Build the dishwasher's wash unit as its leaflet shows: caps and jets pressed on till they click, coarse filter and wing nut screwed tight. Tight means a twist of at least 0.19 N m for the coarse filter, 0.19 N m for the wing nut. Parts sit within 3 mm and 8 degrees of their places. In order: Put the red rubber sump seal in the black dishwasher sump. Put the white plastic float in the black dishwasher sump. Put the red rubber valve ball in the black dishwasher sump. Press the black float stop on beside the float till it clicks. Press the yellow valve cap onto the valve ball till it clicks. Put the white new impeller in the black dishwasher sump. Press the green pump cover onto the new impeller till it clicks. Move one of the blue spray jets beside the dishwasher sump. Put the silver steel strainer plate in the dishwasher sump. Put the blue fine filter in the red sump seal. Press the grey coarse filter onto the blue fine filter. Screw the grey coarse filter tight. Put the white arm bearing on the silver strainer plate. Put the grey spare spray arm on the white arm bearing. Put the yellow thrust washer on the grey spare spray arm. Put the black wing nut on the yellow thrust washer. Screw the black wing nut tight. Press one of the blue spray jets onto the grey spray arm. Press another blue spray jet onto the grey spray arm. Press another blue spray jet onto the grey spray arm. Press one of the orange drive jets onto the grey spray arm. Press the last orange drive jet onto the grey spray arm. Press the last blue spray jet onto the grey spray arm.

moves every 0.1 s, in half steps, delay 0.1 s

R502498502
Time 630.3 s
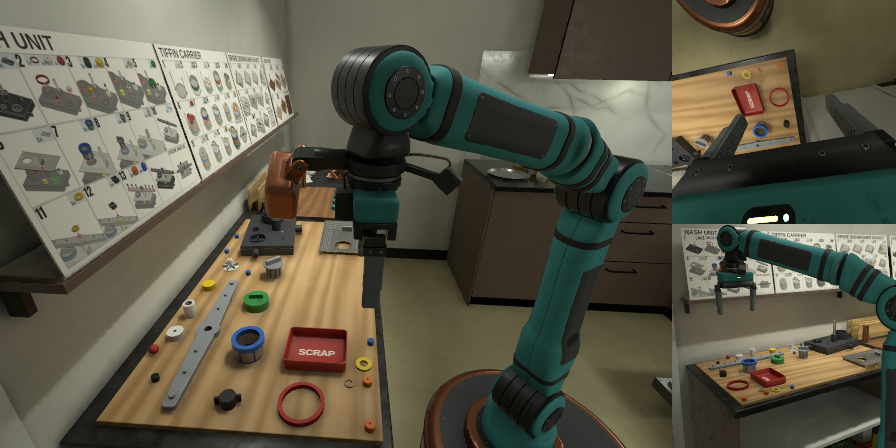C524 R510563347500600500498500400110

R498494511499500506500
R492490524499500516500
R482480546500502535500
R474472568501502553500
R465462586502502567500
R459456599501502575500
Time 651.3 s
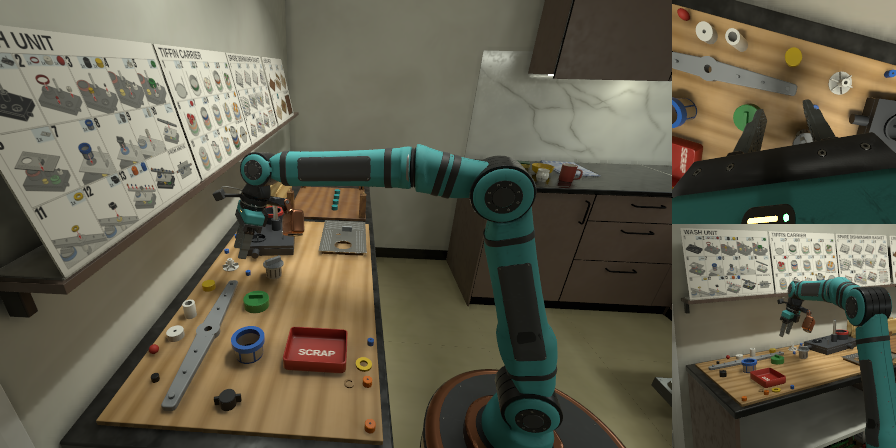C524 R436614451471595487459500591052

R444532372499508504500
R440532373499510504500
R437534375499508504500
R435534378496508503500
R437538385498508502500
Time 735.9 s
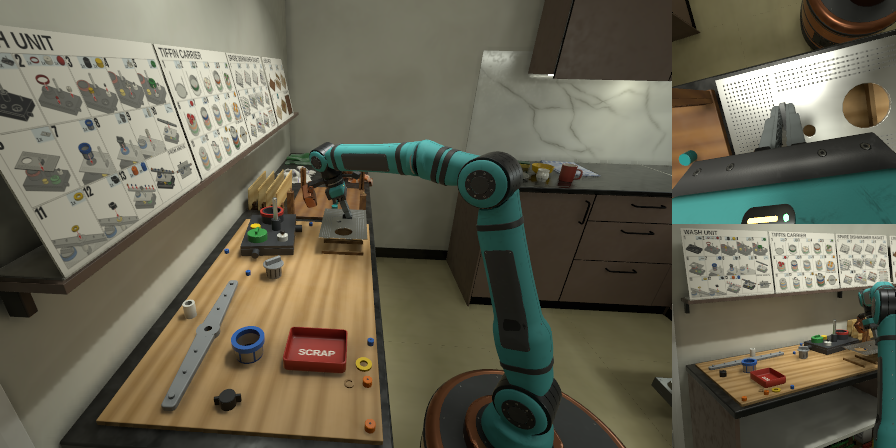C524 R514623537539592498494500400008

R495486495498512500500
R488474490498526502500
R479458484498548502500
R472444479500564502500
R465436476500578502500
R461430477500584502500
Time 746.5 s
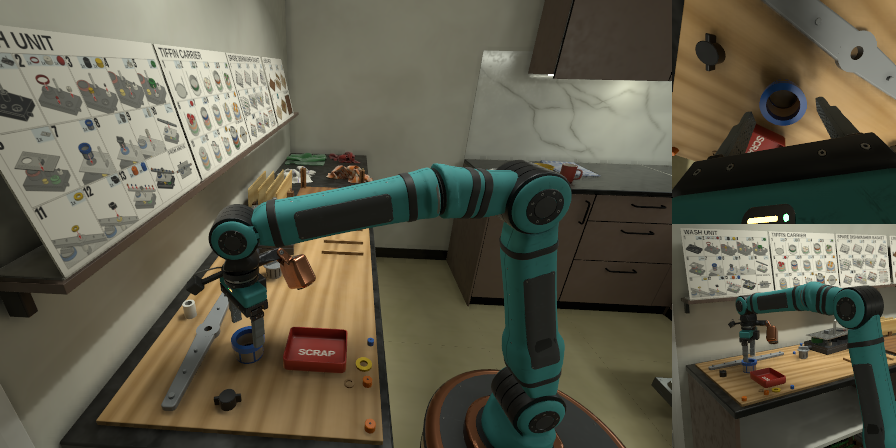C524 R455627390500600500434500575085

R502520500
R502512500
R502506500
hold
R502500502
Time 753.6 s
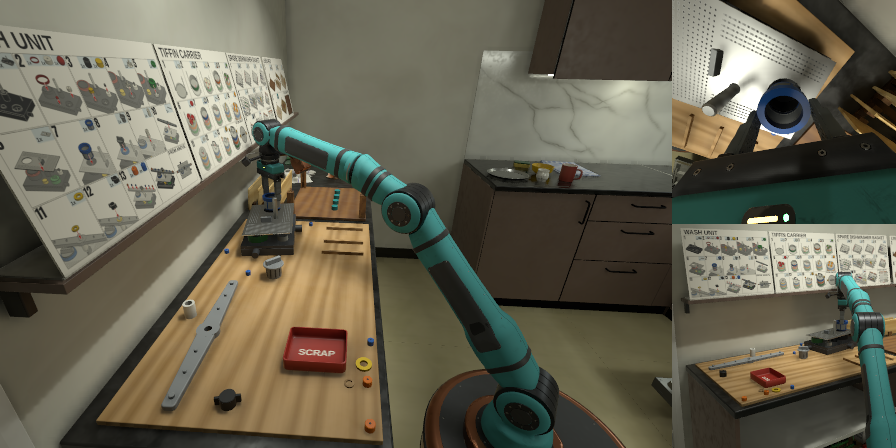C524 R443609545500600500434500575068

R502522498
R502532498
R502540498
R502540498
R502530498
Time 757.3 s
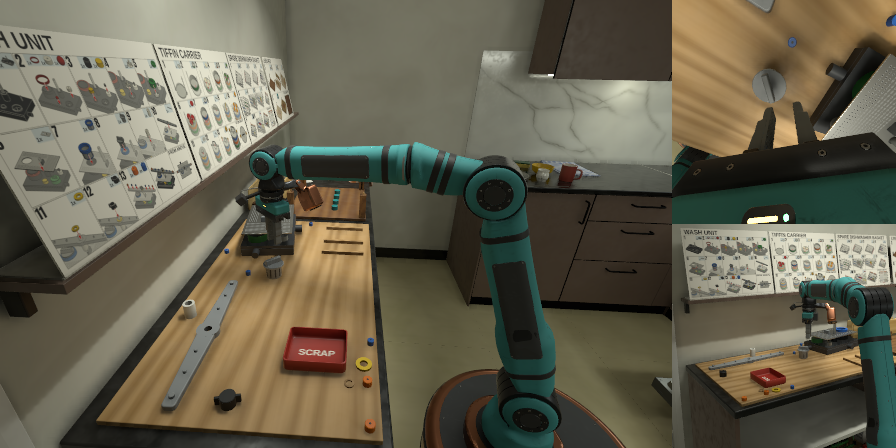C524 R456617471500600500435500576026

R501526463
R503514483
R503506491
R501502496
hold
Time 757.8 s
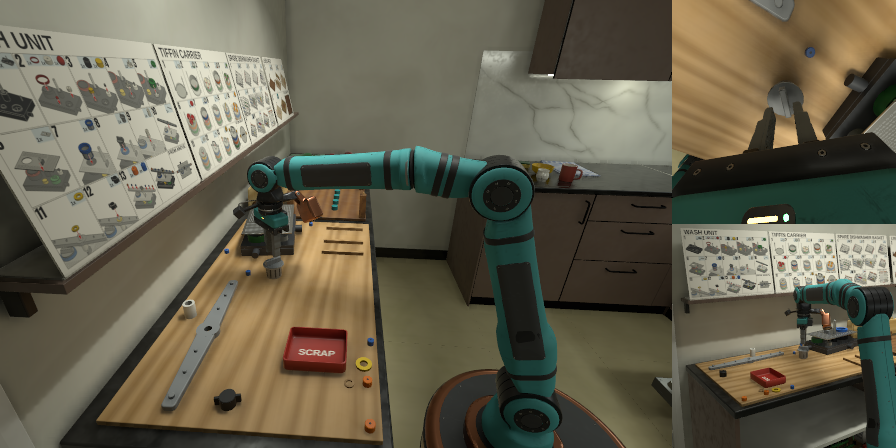C524 R456622465500600500436500576026

hold
hold
R500506500500506502500
R500516502500512502500
R498526502500514500500
R500530500500512500500
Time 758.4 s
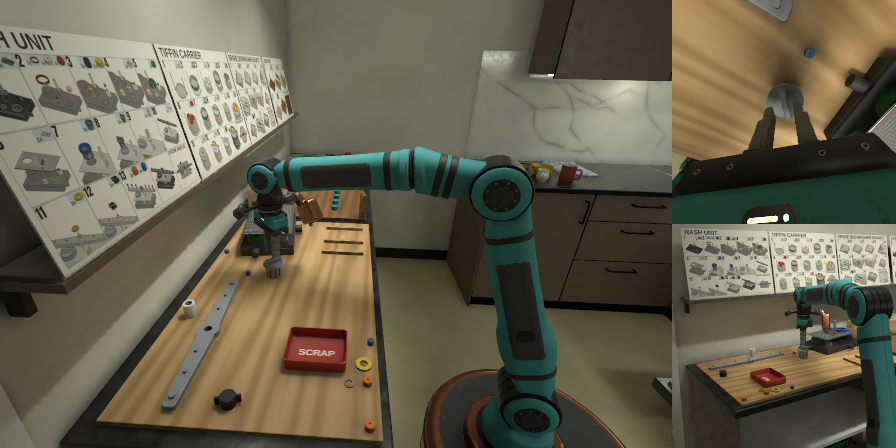C524 R456624465500600500437500578026

R500528498
R502522498
hold
R502506500
R502502500
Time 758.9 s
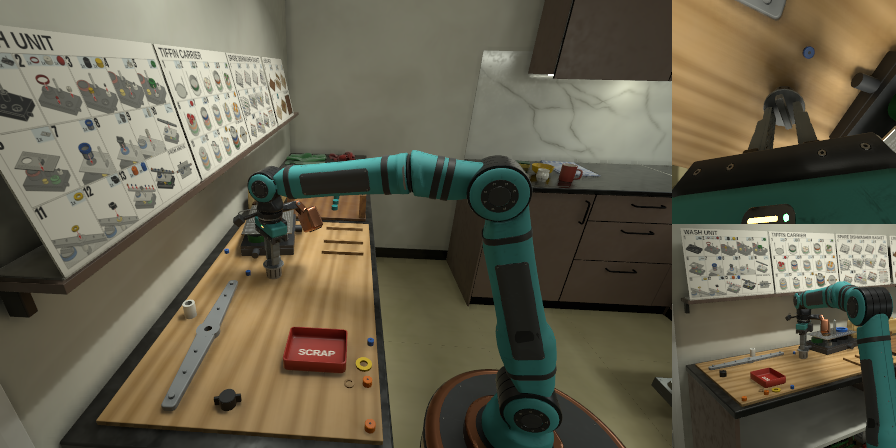C524 R455629465500600500442500581026

R502500500500500500474
R502498498
hold
hold
R502494498
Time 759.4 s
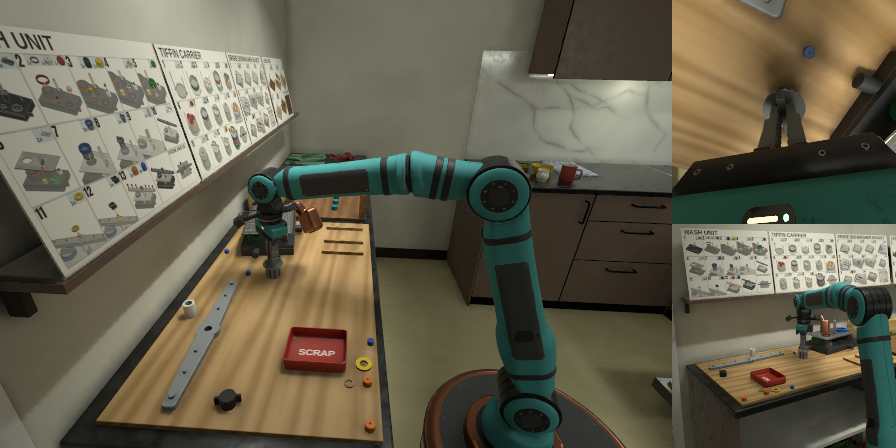C524 R455630465500600500442500581009

R502486498
R502472498
R502454498
R502440500
R502438500
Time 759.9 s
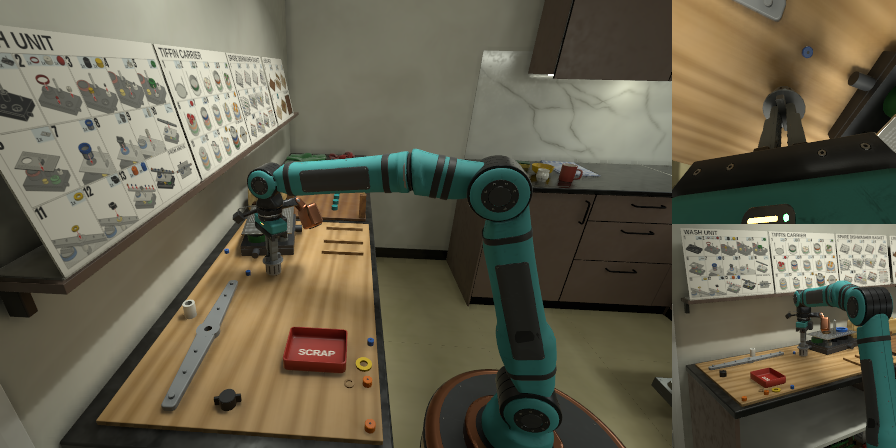C524 R455625465500600500442500581009

R504446499
R502464498
R502480498
hold
hold
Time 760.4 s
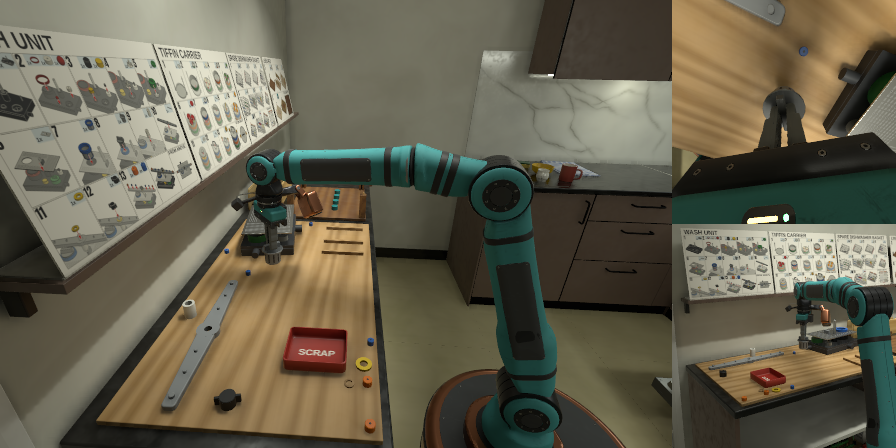C524 R455617466500600500442500581009

hold
R503486516500494500500
R504472536500488500500
R505454564500480500500
R508442588502474500500
R509432606502470500500
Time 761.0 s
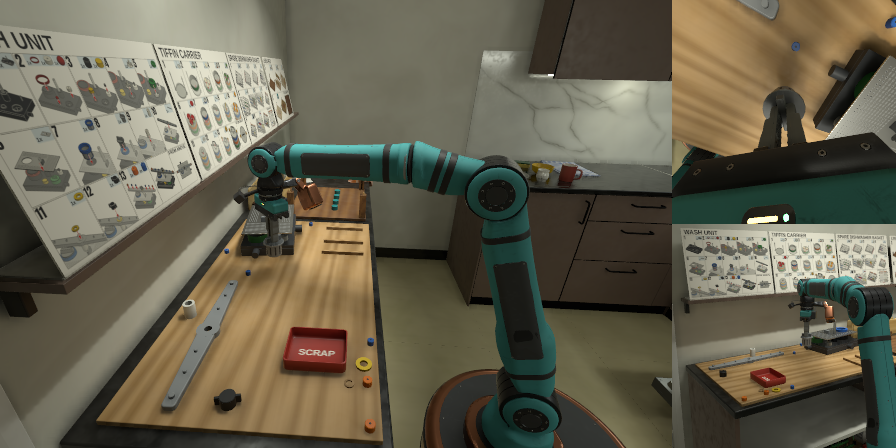C524 R456614470500600500437500578009

R511426616504466497500
R512424620504464497500
R510424622504464497500
R510424624504464499500
R510428624504464499500
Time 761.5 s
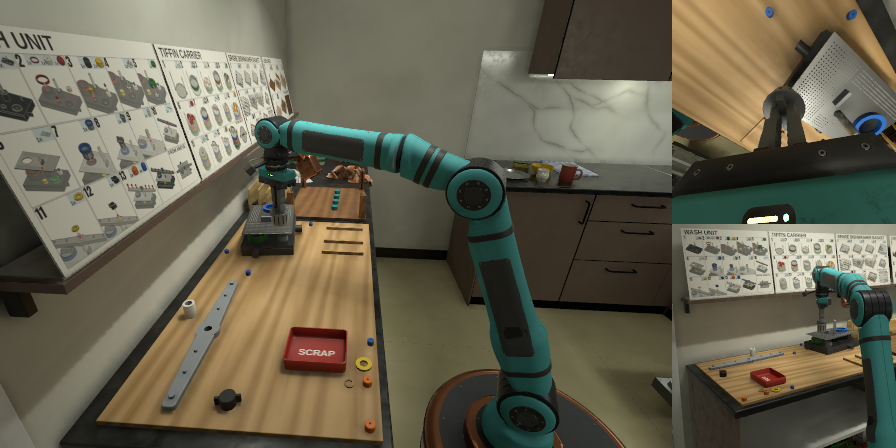C524 R457598496501600501419500559009

R509432626504464499500
R505438627504464499500
R497454631504464499500
R489472628504464499500
R476500614502466500500
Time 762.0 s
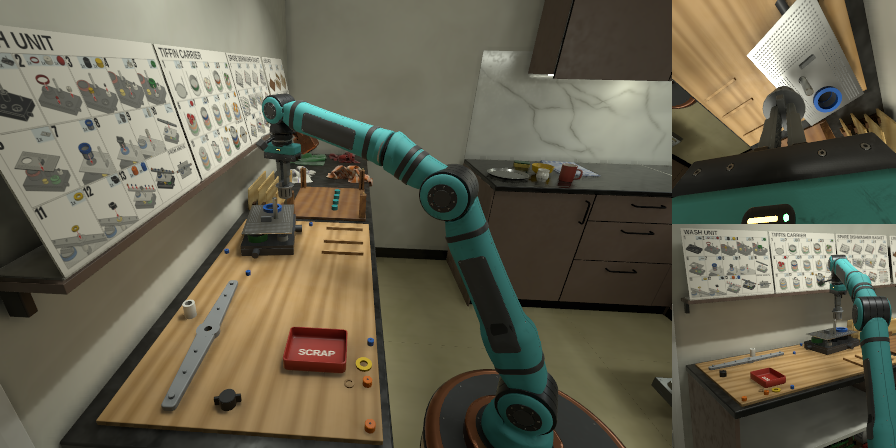C524 R458586522501600503407500536009

R464524594500468500500
R448552574498470500500
R438572562496470501500
R438576548494474501500
R446568536494478501500
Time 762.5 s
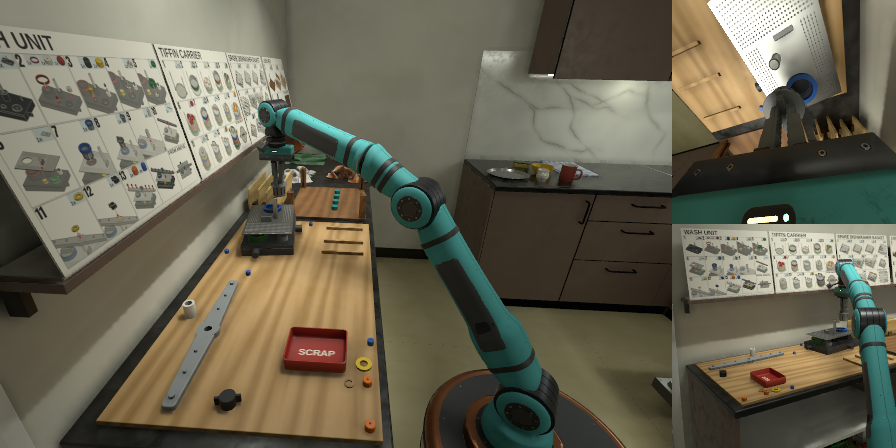C524 R449594540501600502401500514009

R463546521496484501500
R480528512
R491514504
R496506501500498502500
hold
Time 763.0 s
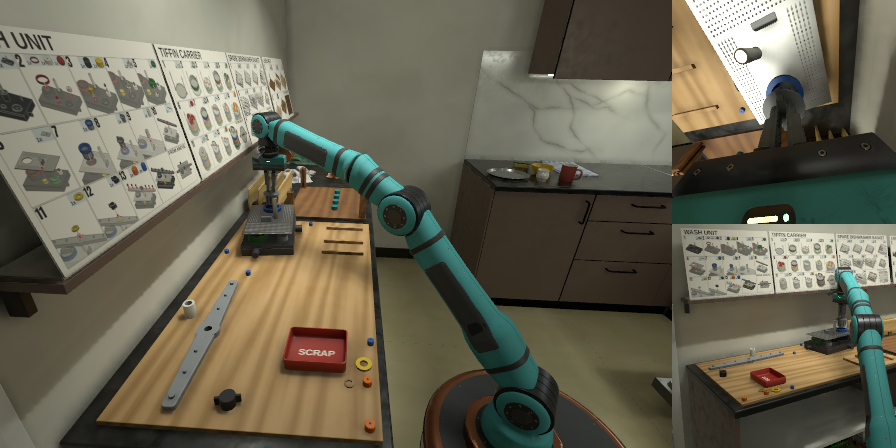C524 R443603545500600500400500506009

hold
hold
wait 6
R504506499
R504514499
R504520499
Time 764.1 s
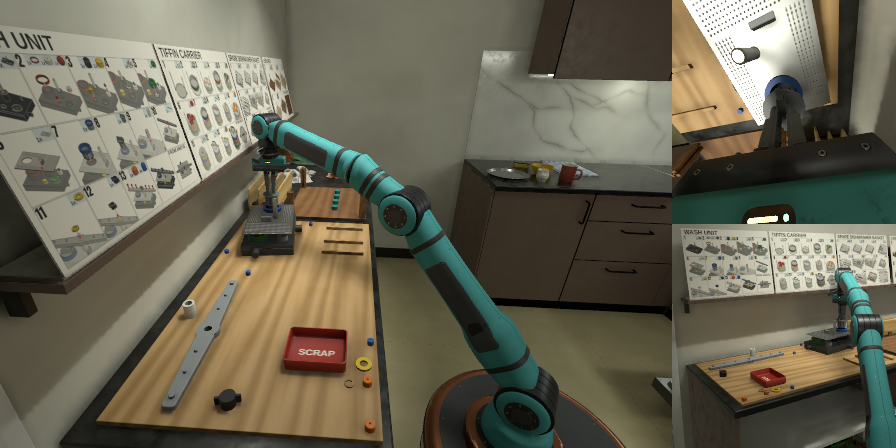C524 R442604545500600500400500505009

R504522497500500500500
R504534497
R502544498
R502546498
R502538498
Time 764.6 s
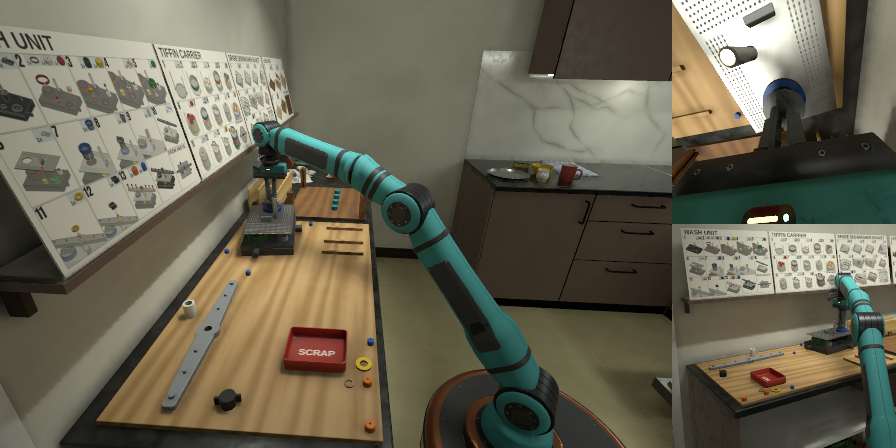C524 R442611545500600500400500505009

R502522498
hold
hold
hold
R504498497500530500500
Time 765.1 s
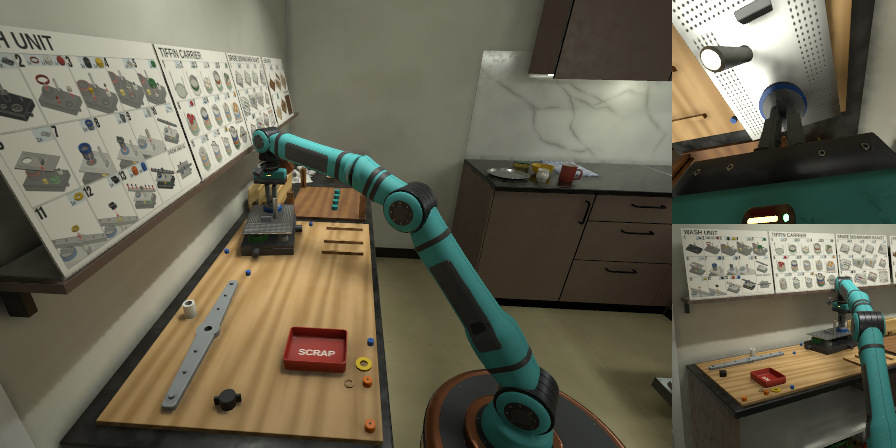C524 R442615545500600500400500505009

R502498498500560500500
R502498498500594500500
R502498498500614500500
R502498498500628500500
R502498498500632500500
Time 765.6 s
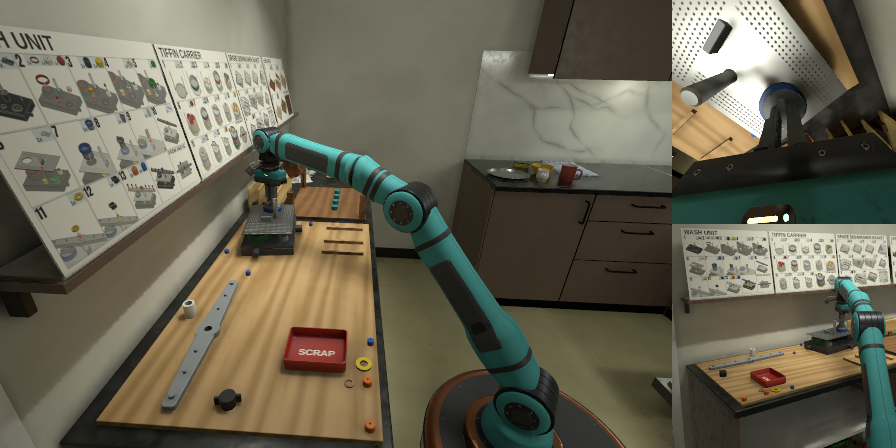C524 R442616545500600500416500555009

R502498498500634500500
R504498497498632500500
R504498497498622500500
R504498497498604500500
R504498497498570500500
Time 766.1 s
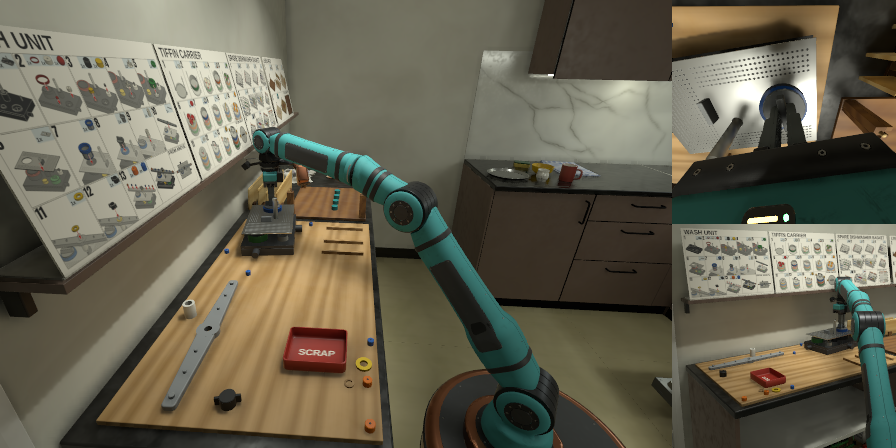C524 R442616545500600500484500599009

hold
R504498497500514500500
hold
hold
hold
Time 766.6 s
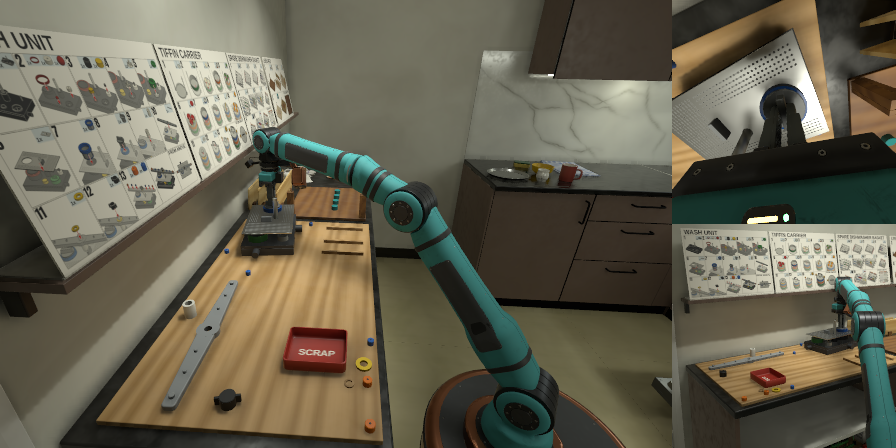C524 R442616545500600500515500599009

R504498497500500500540
R504498497500500500540
R504498497500500500540
R502496498500500500520
hold
hold
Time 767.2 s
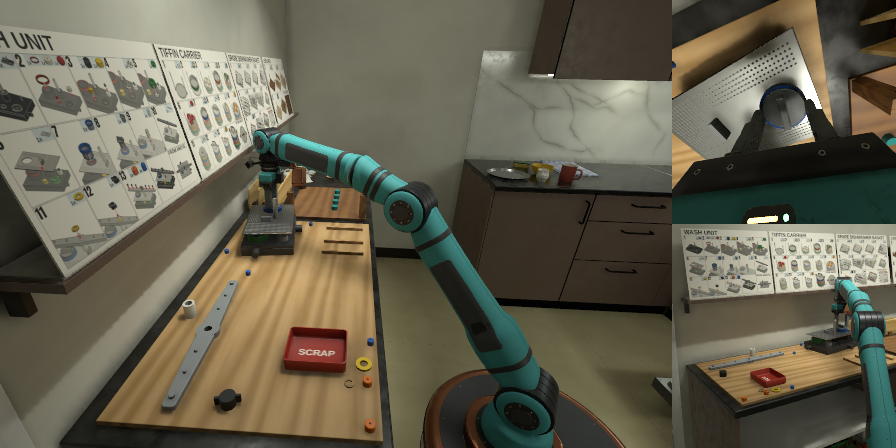C524 R442616545500600500515500599056

R502496498500484500500
R502496498500456500500
R502496498500424500500
R502496500500398500500
R504496499500382500500
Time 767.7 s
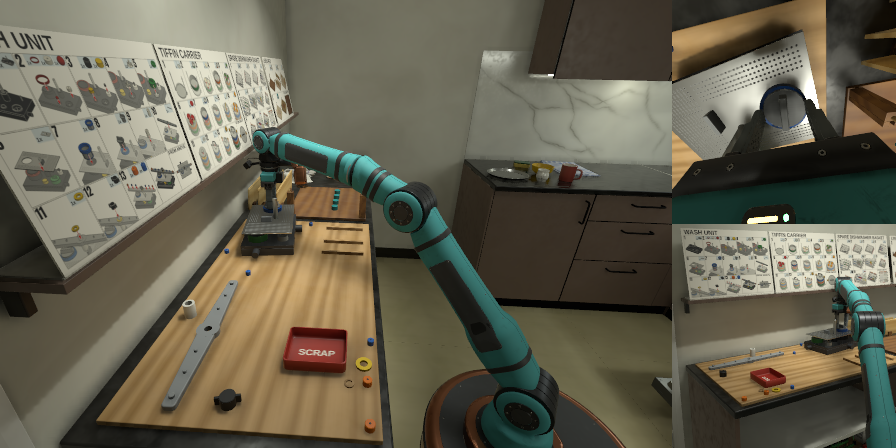C524 R442616545500600500496500600056

R504496497500374500500
R504496497500370500500
R502496498500370502500
R502498498500370502500
R502496498500370502500
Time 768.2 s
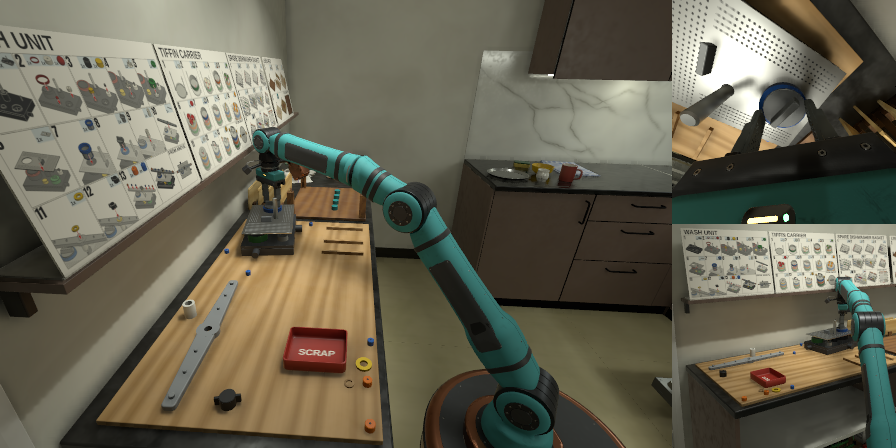C524 R442616545500600499421501561056

R502496498502368502500
R502496498502368502500
R504496497500370500500
R504496497500370500500
R502496498500370500500
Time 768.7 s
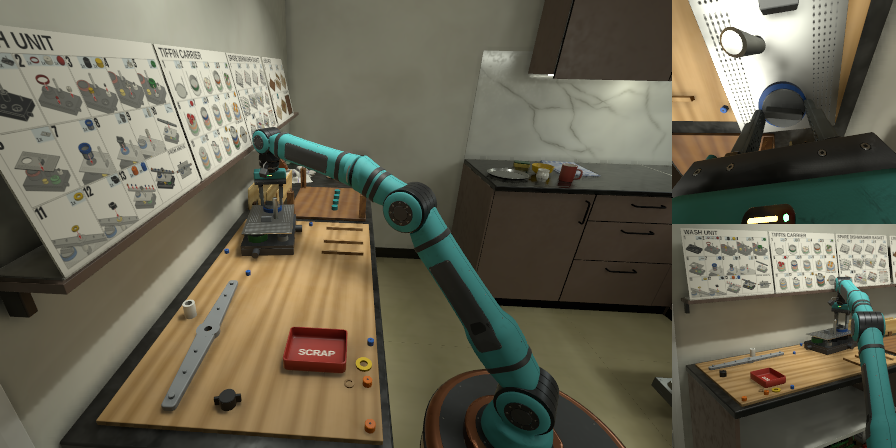C524 R442616545500600500404500473056

R502496498500370502500
R502496498500378502500
R504496499500394502500
R504498499500418500500
R502498498500442500500
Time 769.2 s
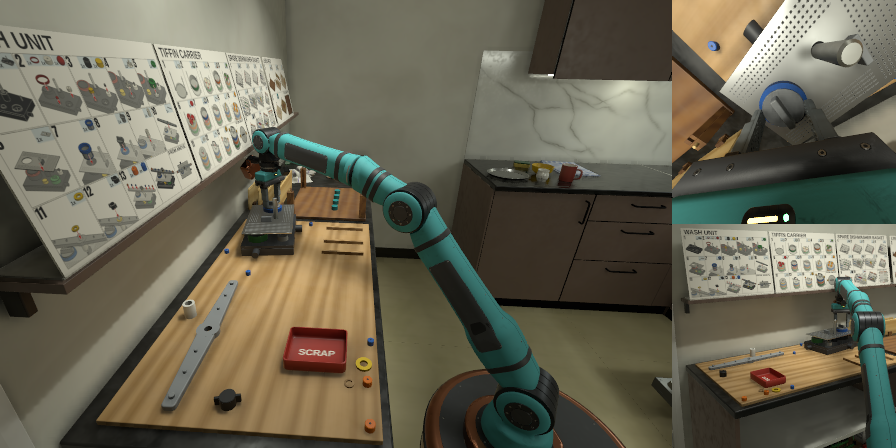C524 R442616545500600500459500409056

R502498498500464500460
R502496498500482500460
R502496498500494500460
R502496498500498500473
hold
